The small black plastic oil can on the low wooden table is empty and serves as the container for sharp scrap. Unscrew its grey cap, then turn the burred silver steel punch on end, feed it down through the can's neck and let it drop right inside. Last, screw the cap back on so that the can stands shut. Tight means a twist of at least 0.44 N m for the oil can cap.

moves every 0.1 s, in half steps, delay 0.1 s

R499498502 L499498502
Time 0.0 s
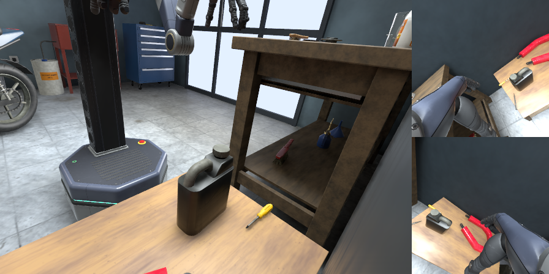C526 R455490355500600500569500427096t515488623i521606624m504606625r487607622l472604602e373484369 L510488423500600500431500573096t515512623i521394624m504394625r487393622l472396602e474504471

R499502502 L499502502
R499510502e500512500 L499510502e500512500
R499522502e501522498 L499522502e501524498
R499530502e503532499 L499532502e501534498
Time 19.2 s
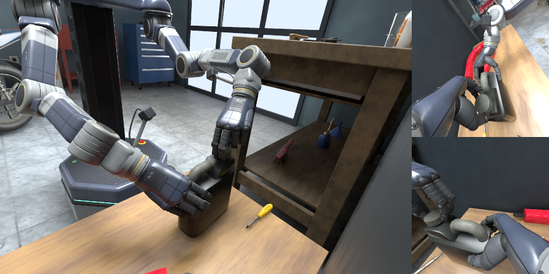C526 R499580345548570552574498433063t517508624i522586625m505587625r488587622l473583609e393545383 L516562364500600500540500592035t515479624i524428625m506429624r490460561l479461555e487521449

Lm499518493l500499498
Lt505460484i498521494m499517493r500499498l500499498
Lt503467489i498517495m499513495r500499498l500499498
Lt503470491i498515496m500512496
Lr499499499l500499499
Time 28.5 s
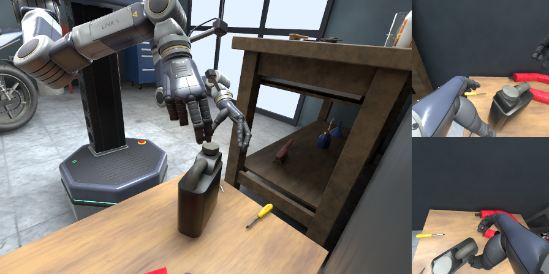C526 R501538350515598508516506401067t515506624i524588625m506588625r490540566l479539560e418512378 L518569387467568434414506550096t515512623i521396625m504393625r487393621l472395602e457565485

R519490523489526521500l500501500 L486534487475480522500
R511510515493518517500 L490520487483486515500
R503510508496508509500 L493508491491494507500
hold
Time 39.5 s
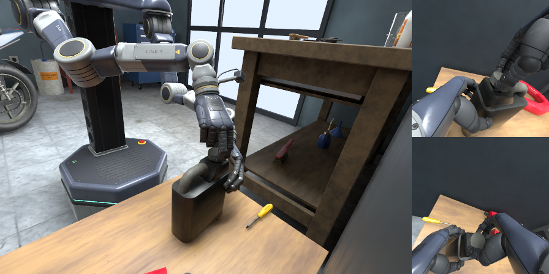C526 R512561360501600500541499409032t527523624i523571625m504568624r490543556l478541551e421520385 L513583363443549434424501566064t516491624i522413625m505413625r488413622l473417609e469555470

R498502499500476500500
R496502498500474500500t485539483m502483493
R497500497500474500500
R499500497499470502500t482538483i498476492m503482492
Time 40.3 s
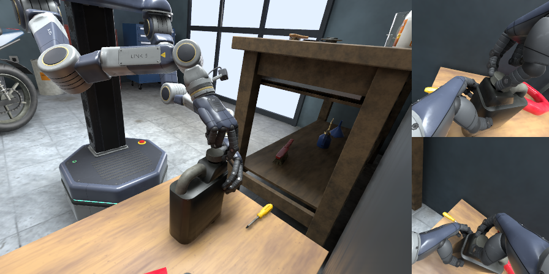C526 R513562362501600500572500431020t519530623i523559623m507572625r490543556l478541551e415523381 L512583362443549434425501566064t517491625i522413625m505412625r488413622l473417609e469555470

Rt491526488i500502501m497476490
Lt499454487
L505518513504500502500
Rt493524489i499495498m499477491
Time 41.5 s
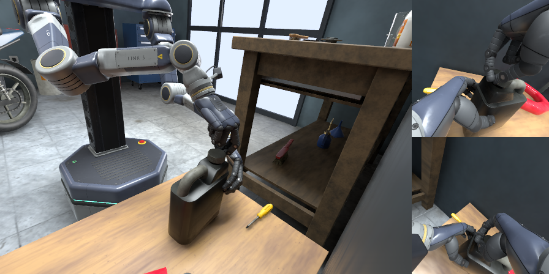C526 R515562365502600501580500440000t512551616i521548621m508557622r490543556l478541551e415524381 L512583362443549434425502567063t523490625i522412625m505412625r488413622l473417609e469555469

Ri499489496
Rt506516490i498491496
Rt503499499i499504501m496495497r500499502l500499501 Lt496458488i498525497m499513498
Rt501472506i502525506m497512501r500498507l501498505
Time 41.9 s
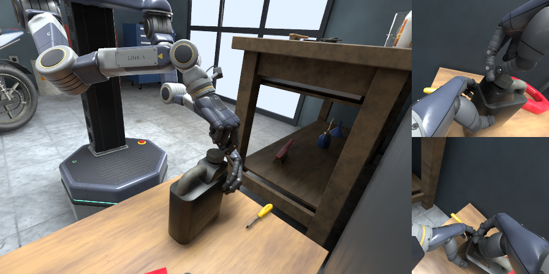C526 R515561365501600501580500440000t514552617i523544620m510558624r490543556l478541551e415524381 L512584362443549434425502567063t523490625i522412625m505412625r488413622l473417609e469555470

Rt501457507i502537506m496526502r500498506l501498508 Lt496459489m499512498
Rt501459506i502533504m497526501r500499507
Ri500517500m497521499r500499505 Lt496460490i499525498r500505500
Rt500493500i499506499m499507499r500500502l500500502 Li499524498
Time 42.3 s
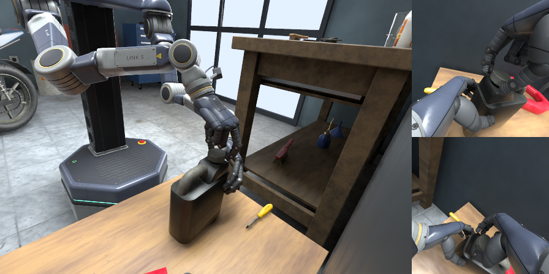C526 R513562363501600501579500439054t515513623i525581626m506584626r490540564l479539558e414524381 L513584362443549434425502566063t522490624i522411625m504412625r488413622l473417609e469555470

Rm500499500r500500501 Lt497460490
R498500499500508500500t500500501i499500500m500496501
R491500490499524502500m500496500
R489498485499542502500
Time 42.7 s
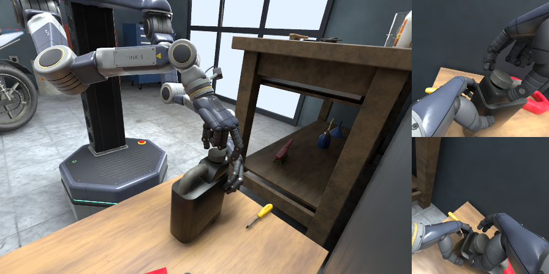C526 R513562362501600501576500435060t515509624i524584626m506585626r490540566l478539560e415524381 L513584362443549434425502566064t522490624i522411625m504412625r488413622l473417609e469555470

R493498491500560500500t500501501
R498498499500570500500
R499498502497574501500t500501500
R499498502497572501500
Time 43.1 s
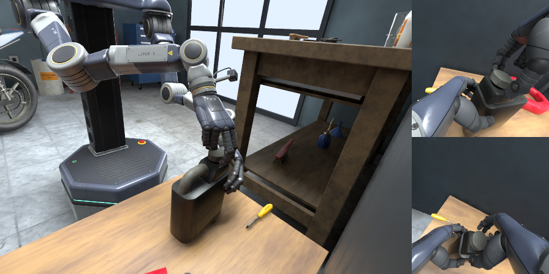C526 R512561360500600501538500408059t515510625i524583626m506584625r490540566l478539560e424519389 L513584362443549434425502566064t522490624i522411625m504412625r488413622l473417609e469555470

R499498502500560500500
R497498501500544500500
R498498499500524500500
hold
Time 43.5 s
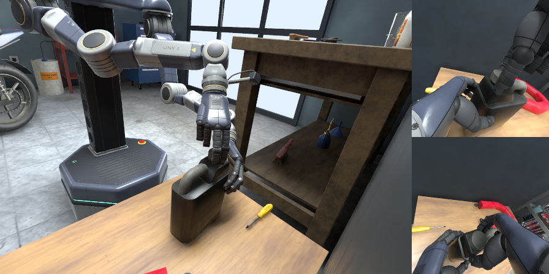C526 R512561361500600500498500400058t515510624i524583626m506584625r490540566l478539560e434512398 L513584362443549434425502566064t522490624i522411625m505412625r488413622l473417609e469555470

Lt498460490
hold
Rt500505500i500496499m501495500
R501502498 L498518506
R502502496t500505500i500495500m500495500 L498520506
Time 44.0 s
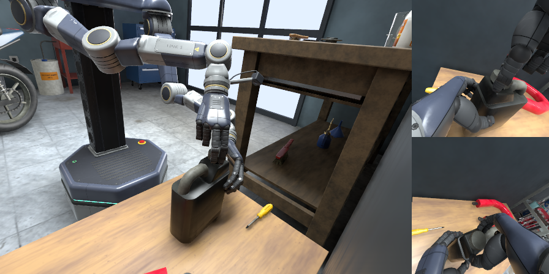C526 R512561360500600500497500400056t515511624i524582626m506583625r490540566l478539560e434511399 L513584362443549434425502566064t522490624i522411625m505412625r488413622l473417609e469555470

Rt500504500i500495500m500495500 L498522506
Rt500504500i500495500m500495500
Rt500504500i500495500m500495500 L498522506
Rt500504500i500495500m500499500
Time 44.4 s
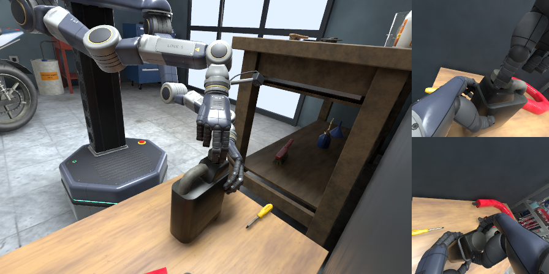C526 R512561360500600500497500400042t515518624i524575625m506576626r490540566l478539560e434511399 L513584362443549434425502566064t523490624i523412625m505412625r488413622l473417609e469555470

Rt500504500i500499500
R500500500t500500501i499501500m500501500
Rt501510498i499494499m500493498r500500499l501500499
Rt502526492i498485496m499484495r500500497l501500497
Rt503535487i498480495m499481493 L496522505
Rt502528491i498484496m499485495r500500497l501500497
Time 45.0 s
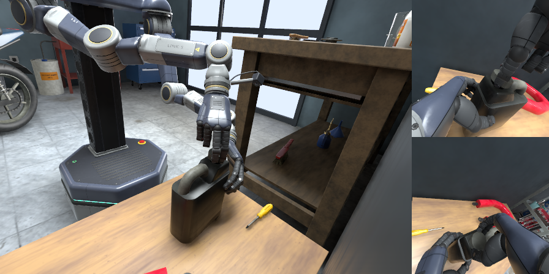C526 R512561360500600500497500400036t515522624i524573625m506574625r490540564l479539558e434511399 L513584362443549434425502566063t523490624i523412625m505412625r488413622l473417609e469555470

Rm500485495r500500497l501500497
hold
Rr500500497l500500498
hold
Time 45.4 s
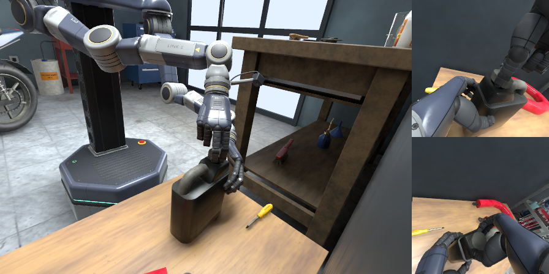C526 R512561360500600500497500400035t515522624i524572625m506573625r490540560l479539554e434511399 L513584362443549434425502566063t523490624i523412625m505412625r488413622l473417609e469555470

Rr500501497l500501498
hold
R498500499500496500500
R498500499500482500500r500501499l500501499
R498502499500468500500e468526456
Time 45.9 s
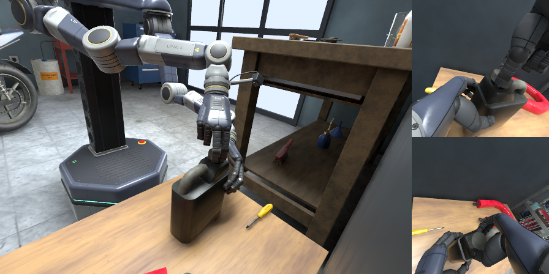C526 R512561360500600500503500400035t516522624i524573625m506573625r490541557l479540552e432513397 L513584362443549434425502566063t523490624i523411625m505412625r488413622l473417609e469555470

R498502499500464500500t501531490i498483496m500484495r500501499l500501499
R496504500500464500500t499535487i498481495m500483494r500501499l500501499
R497504501500464500500t498539484i498478494m500482493
R498504499500470500500t495539484r499501499
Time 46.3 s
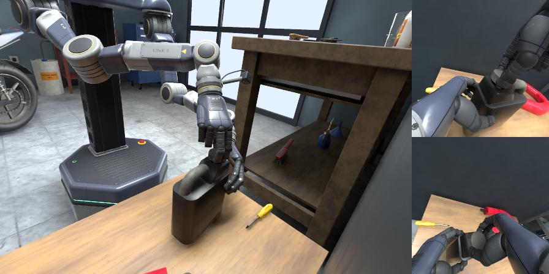C526 R512561359500600500530499404034t523523624i522573625m505571625r490542556l478542551e425518388 L513584362444549433425503566063t523490624i523411625m505412625r488413622l473417609e469555470

R500502500500482500500t492539484
Rt490538484
hold
Rt488538484r500501500
R500502500500496500500
R498502499500486500500t487538484m502483494
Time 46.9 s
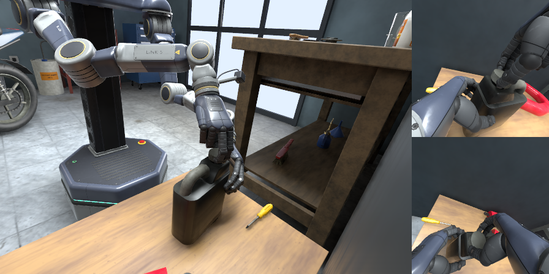C526 R512561359501600500536499407033t524523624i522573625m504571624r490543556l478542551e423520387 L513584362444549433424503565063t524490624i523411625m505412625r488413622l473417609e469555470

R498502499500478500500
R498502499499474502500t485538483i500477493
R498502499499476502500 Li497524498m501511499
R498502499500484500500
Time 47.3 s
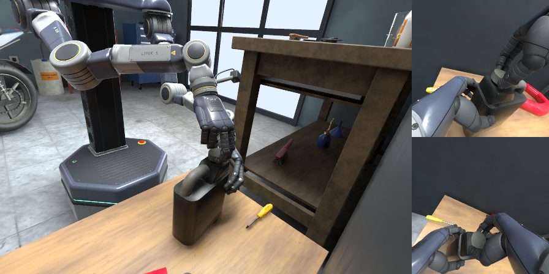C526 R512562360500600499548499412033t524524624i524572625m505571625r490543556l478542551e420522385 L513584362444549433424503565063t524490624i523412625m505413625r488413622l473417609e469556470

Ri498481495m501482493 L498518506
hold
hold
R493502495502490501500 L500520506
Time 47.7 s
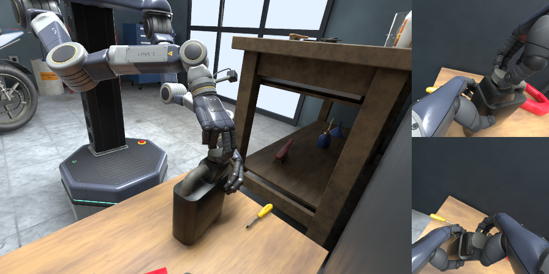C526 R512562360501600500551499414032t524524624i525571625m505572625r490543556l478542551e419522384 L513584362444549433424503565064t524490624i522412625m505412625r488413622l473417609e469555470

R492502492500484500500
R492502492499484502500 L501522509
R492502492499484502500 Lt494459490
R493502491499482502500
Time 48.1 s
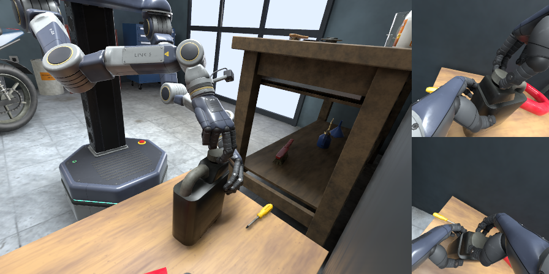C526 R511562360501600500559499419032t525524624i525571625m505571625r490543556l478542551e417523383 L513585362444549433424503565064t525490624i522412625m506412625r488413622l473417609e469555470

R491502490499482502500 L502522510t495458490i499524498m498512499
hold
hold
hold
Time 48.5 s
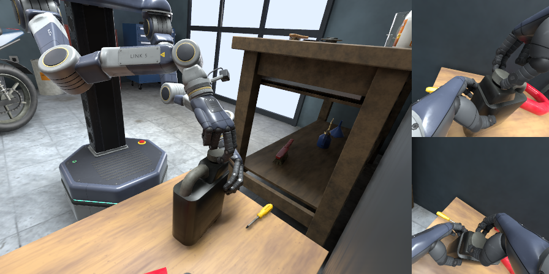C526 R511562360501600500564499423032t526524623i525571625m505571625r490543556l478542551e416524382 L513585362444549433424503565064t525491625i522412625m505413625r488413622l473417609e469555470

R492502488499490502500
R490502487499484502500 L502522510t494457489r500505500
R491502485501482503500 L504522510
R491502485499482502500
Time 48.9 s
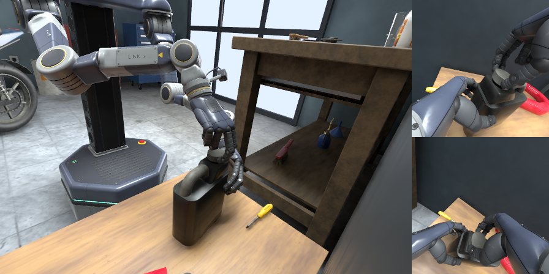C526 R511562360501600500569500428032t526524623i525571625m505571625r490543556l478542551e415524381 L513585362444549433425503566063t526490625i522412625m505412625r488414622l473417609e469555470

R489502485499484502500 L503522512
R489502485499484502500
R490502483i497482495
hold
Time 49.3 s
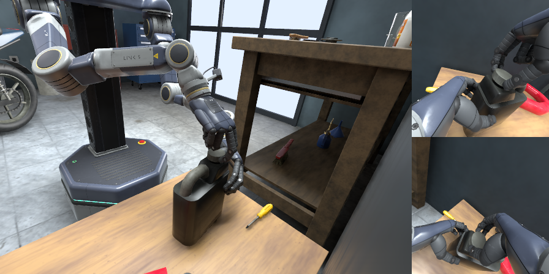C526 R511562360501600500576499434032t525524624i526571625m506571625r490543556l478542551e413525380 L513585362444549433425503566063t526490625i522412625m505412625r488413622l473417609e469555470

hold
Ri496484495
R489502480499498502500t503530490i496486496m498483495
R492502484499490502500t505510498i498496499m499493498 L502522512
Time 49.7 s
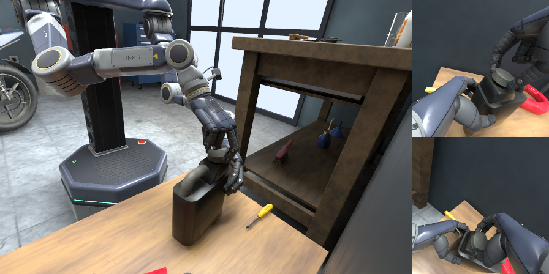C526 R512562360501600500578499437033t514524623i527570625m508575625r490543556l478542551e413525380 L513585362444549434425503566063t526489625i523411625m505412625r488413622l473417609e469555470

R496502490499480502500t504499500i500502500m500499500 L500520511
R500500496499472502500i500501500 L499518508
R501498498499464502500e493492491
R501498498500448500500t495506500i496498500m499498499r500497510l501497508 L497518507
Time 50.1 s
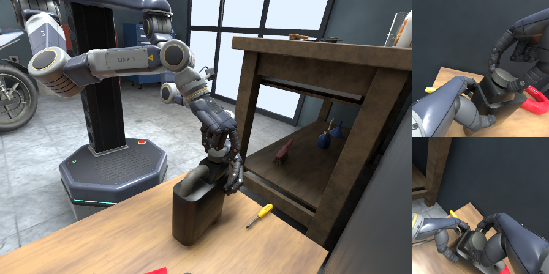C526 R512561360500600500589500455037t520521624i527572625m507575625r490543556l478542551e411525379 L513585362444549434425503566063t525490625i522411625m504412625r488413622l473417609e469555469

R501498498500432500500t497515498i496494499m499493498r500497508l501498507
R499498497500424500500t499525494i496489498m499489497r500499503l501499503e509476493 Lt495459489r500505500
R499498497500422500500t500530491i498486497m499486496r500500497l501501498
R500498496500428500500t499527492i498487497m500488496
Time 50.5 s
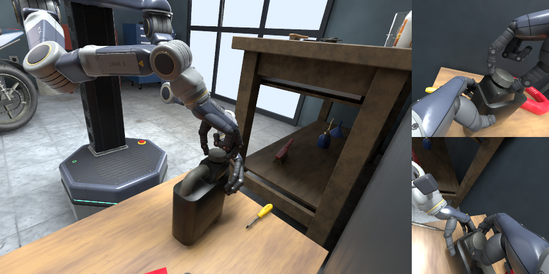C526 R512561360499600500600501501035t519523624i524572625m506574625r490541562l479540557e412522378 L513585362443549434425502566063t525489625i522411625m504412625r488412622l473417609e469555469

R500498496500436500500t498523494i498488498m500489497r500500497l500500498
R500498500501456498500t498520494i498491498m500491497r500501497l500500498 Lt495458488i498526497m500514498
Rt498517496i499492499m500492498l500500498
Rt497514497i499494499m501494499r500501498l500501498
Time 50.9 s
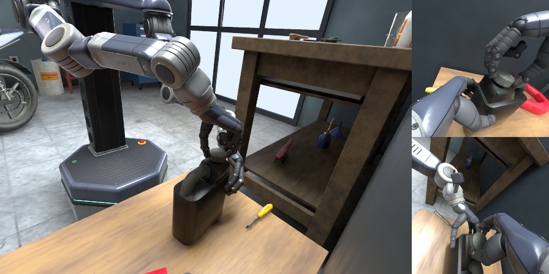C526 R512561360500600500592500540035t519523624i524571625m505574625r490541558l479540553e421512382 L513585362443549434425502566063t525489625i522411625m504411625r488412622l473417609e470555469

Rt497512497i499495499m501495499r500501498l500501498
Rt497510498i499496499m500496499
Rt499505499i500498499m500498499l501500500
Rt501500500i501500500m499500500r500499501l500499501 Lt496459489
Rt500499500i500501500m500501500
Rt500498500i500503500m500503500
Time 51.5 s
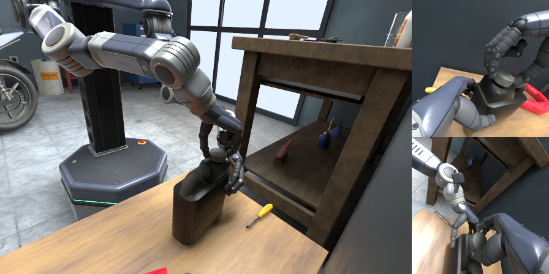C526 R512561360500600500592500540038t520520625i525573625m505575625r490541558l478540552e421512382 L513585362443549434425502566063t525489625i522411625m504411625r488412622l473417609e469555469

Rt499497500i499504500m500504500
Rt498491500i499509500m500509500r500500502l501500502
Rt496489500i499509500m500507500r500500504
Rt497493500i500506500m501503500r500499504l501499505
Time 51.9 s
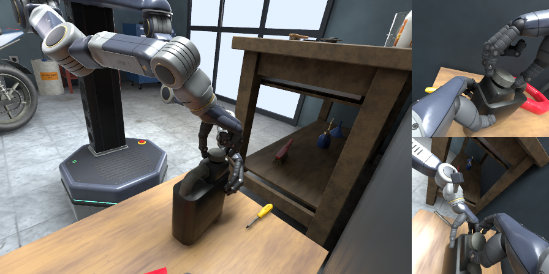C526 R512561360500600500592500540055t518512625i524581625m506583625r490541560l479540554e421512382 L513585362443549434425502566063t525489625i522411625m504411625r488412622l473417609e469555470

Rt498498500i500502500r500498503l500499504
Rr500499503l500499504
R498500499500514500500l500500502
R498500499500536500500r500500502
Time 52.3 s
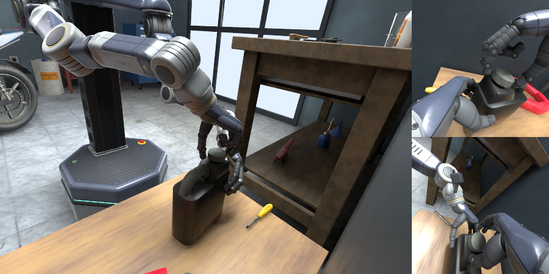C526 R512561359500600500593500536058t516510625i524583625m507583625r490539564l478539559e420513381 L513585362443549434425503566063t525489625i522411625m504411625r488412622l473417609e469555470

R497502501500554500500r500501502
R498502504500568500500t499500500e465554496
R501500503500578500500l500500501e483558519
R500498500500586500500
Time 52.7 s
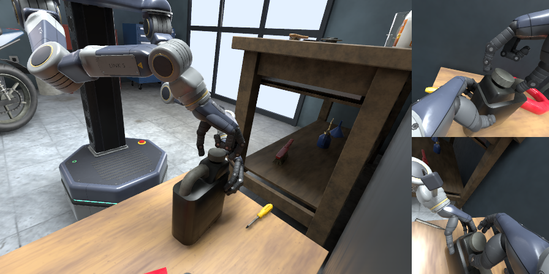C526 R512561360500600500599500487058t515510625i524583625m507583625r490540566l478539559e412525380 L513585362443549434425503566063t525489625i522411625m504411625r488412622l473417609e469555470

R500500500500590500500
R500500500500592500500
R502500501500594500500
R502500501499596502500
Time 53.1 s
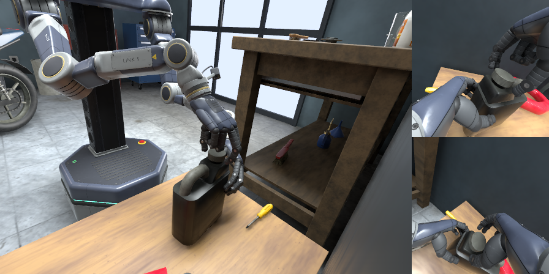C526 R512561359501600500567500426058t515510625i524583625m507583625r490540566l478539560e417527385 L513585362443549434425503566063t525489625i522411625m504411625r488412622l473417609e469555470

R500500500499592502500
R497500501499578502500
R497500501499560502500
R499498502499532502500 Lt497460490i499525498r499505499
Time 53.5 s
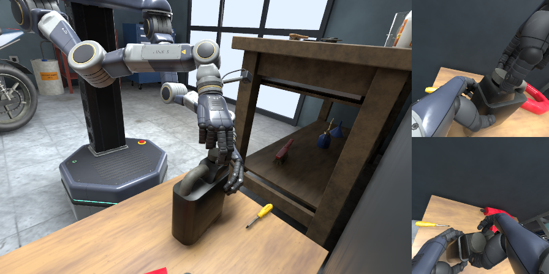C526 R512561359500600500514500401058t515510625i524583625m507583625r490540566l478539560e430518395 L513585362443549434425503566063t525489625i522411625m504411625r488412622l473417609e469555470

hold
hold
R497500501500500500500
Lt497459489r500506500
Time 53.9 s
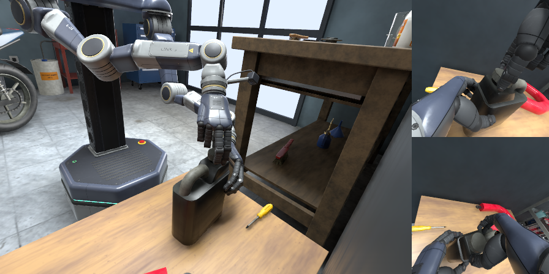C526 R512561359500600500510500400058t515510625i524583625m507583625r490540566l478539560e431517396 L513585362443549434425502566063t525490625i523411625m505412625r487412621l473417609e469555470

hold
Rt500504500i500495500m500495500
Rt500511500i500488500m500488500
Rt500511500i500488500m500488500
Rt500510500i500495500m500495500
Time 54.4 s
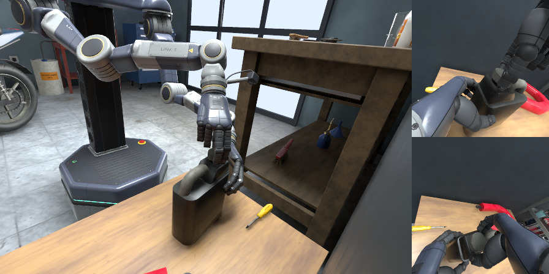C526 R512561359500600499510499400043t515517625i524575625m507575625r490540566l478539560e431517396 L513585362443549434425502566063t525490625i523411625m505412625r487412621l473417609e469555470

R500500500t500500499
Rt501517496i499492498m499492497r500500498l501500498
Rt503532490i498484496m499484494r500500497
Rt504540485i497480494m499480492r500500497l501500497
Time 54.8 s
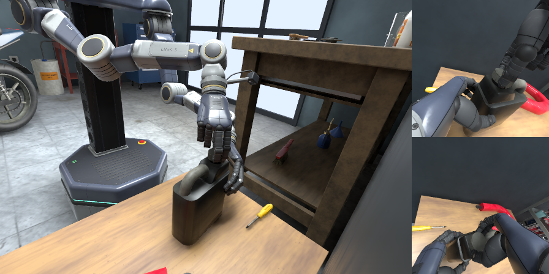C526 R512561359500600500510500400036t514520624i524572625m506572625r490540564l479539558e431517397 L513585362443549434425502566063t525489625i523411625m505412625r487412621l473417609e469555470

R500500500500494500500t505538486r500500497
R500500500500476500500i498479495m500480493r500500497l501500497
R498500499500454500500t504535488i499480495m500481493r500500497
R498500499502428501500t502531490i499483496m500484495r500500497l500500498
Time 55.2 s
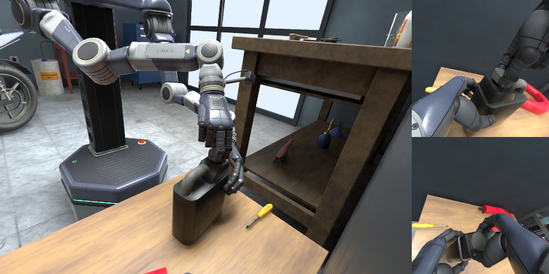C526 R512561359500600499528500404035t516521624i524571625m506571625r491540561l480539555e426521392 L513585362443549434425502566063t525489625i523411625m505412625r487412621l473417609e469555470

R500500500502412501500t501525493i498486497m500487496r500500497l500500498e438538452
R499500502501406498500t500520495i498489497m500490497l500500498
R499500502501406498500t500515497i498492498m500492498r499501498l500501498
R500500500500408500500t500512498i499493499m500493498 Lt498458488m499513498r501506500
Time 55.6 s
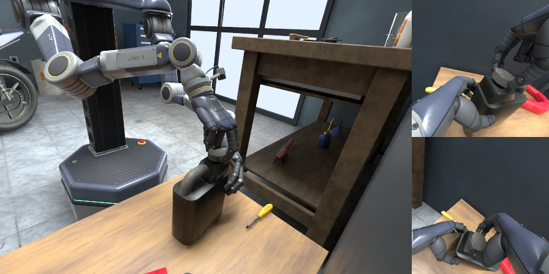C526 R512561360500600500583500445036t515520624i524571625m506571625r490540558l479540553e414528384 L513585362443549434425502566063t525490625i523411625m505412625r487412621l473417609e469555470

R500500500500408500500t500512498m500494498l500501499
R498500499500410500500t500517497i499492499m500492498r500502499l500501499e504468484
R498500499500414500500t501523495i498489498m500490497
R498500499500424500500l500501499
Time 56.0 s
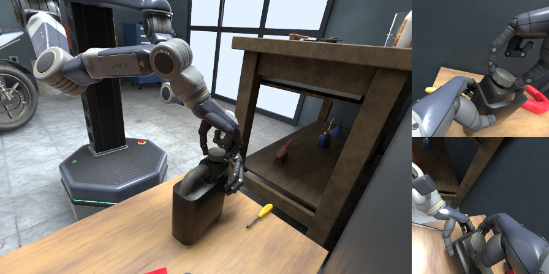C526 R512561359500600500600500510036t516520624i524572626m506571625r490542556l478541551e415522381 L513585362443549434425502566063t525489625i523411625m504411625r488412621l473417609e469555470

R498500499500438500500t500521495i499489497r500501499
R497500501500460500500t499519495
hold
Lt498459489i497526497
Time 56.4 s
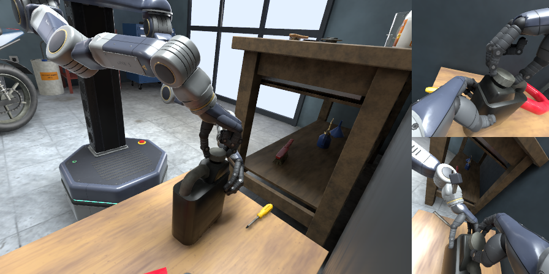C526 R512561359500600500592500540036t515520624i524571625m506571625r490543556l478542551e422513383 L513585362443549434425502566063t525489624i523411625m504411625r488412621l473417609e469555470

Rt500522495
Rt500521495
Rt500510498i499495499m500495498
Rt500499500i500501500m500501500
Rt500498500i500502500m500502500
Rt500497500i500502500m500503500
Rt500496500i500503500m500503500
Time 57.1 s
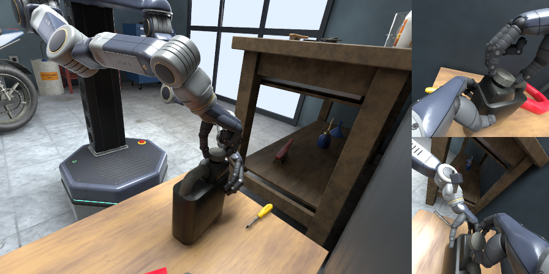C526 R512561359500600500592500540041t515518624i524574625m506573625r490543556l478542551e422513383 L513585362443549434425503566063t525489625i522411625m504412625r488412621l473417609e469555470

Rt500491500i500510500m500510500r500499502l500499501
Rt500494500r500498506l501498506
Ri499505500m500506500r500499504l500499504
Rr500498504l500499503
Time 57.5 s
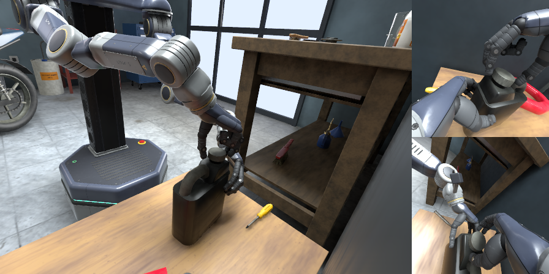C526 R512561359500600500592500540057t515511624i524583625m506583625r490541560l478540554e422513383 L513585362443549434425503566063t525489625i522411625m504412625r488412621l473417609e469555470

Rr500499505l500500502
R500500500500516500500
R499500502500538500500l501500502
R498502504500560500500r500500502e461568494
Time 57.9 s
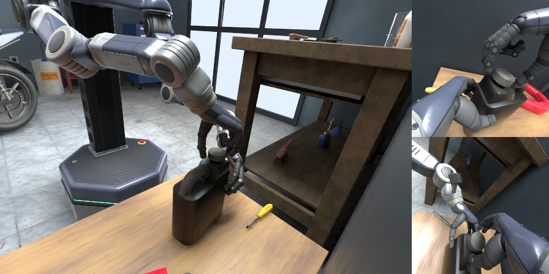C526 R512561359500600500595500531058t515510624i524583625m506583625r490540565l478540557e418518381 L513585362443549434425503566063t525489625i522411625m504412625r488412621l473417609e469555470

R498500504500578500500r500500501l500500502e471570512
R499500502500588500500
R499498502500590500500
R499500502500592500500l501499501
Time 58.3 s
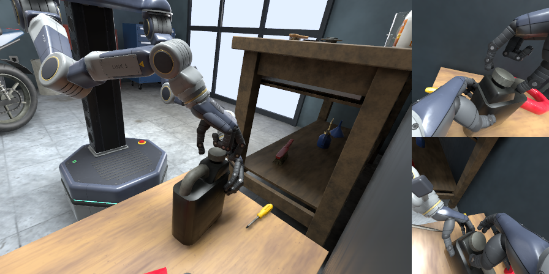C526 R512561359500600500598500480058t515510624i523583625m506583625r490540566l478540559e414529383 L513585362443549434425503566063t525489625i522411625m504412625r488412621l473417609e469555470

R501500503500594500500
R501500503500594500500
R500500500499596502500
R500500500499588502500
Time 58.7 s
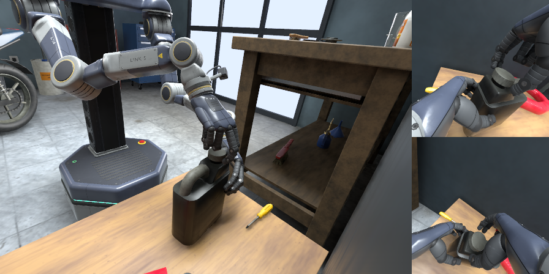C526 R512561360501600501554500416058t515510624i523583625m506583625r490540566l479539560e422527391 L513585362443549434425503566063t525489625i522411625m504412625r488412621l473417609e469555470

R499498502499570502500
R497498503499546502500
R497500503499522502500
hold
